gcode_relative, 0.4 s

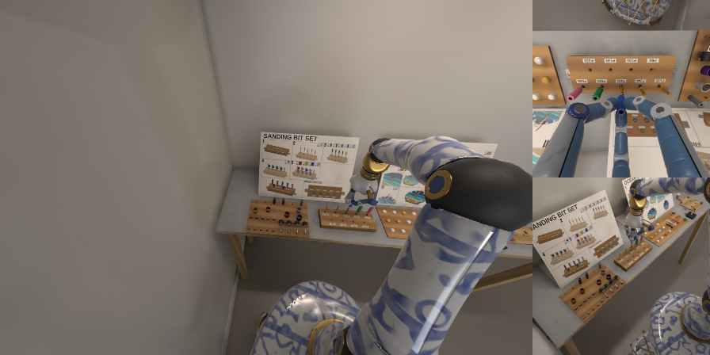R 531 8 964, -1 0 -100, 24 97 0, 8, tips 0 -12 146, 11 6 146, -10 6 146. Base. Camera 15 180 1541, 64 25 -72, 36 -93 0

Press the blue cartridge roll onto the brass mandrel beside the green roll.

G91 G1 X-1.3 Y0.8 Z-5.8 A0.0 B0.0 C0.0 S0.0
